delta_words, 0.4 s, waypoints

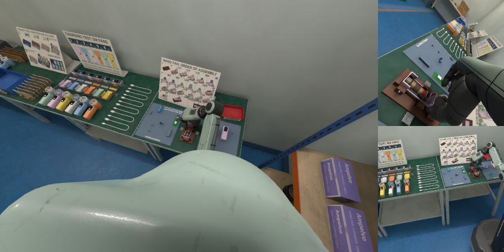R 6 765 462, 2 98 17, -96 -2 28, 15, tips 22 32 129, 23 81 131, 8 53 89, -13 48 79. Base. Head 19 60. Camera 1649, 0 87 50, 100 0 0

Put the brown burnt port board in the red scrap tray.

R left 1 down 4 near 2 cw 1 open 4t500497501i500503500m500500500r500500499 B500500500 E499500
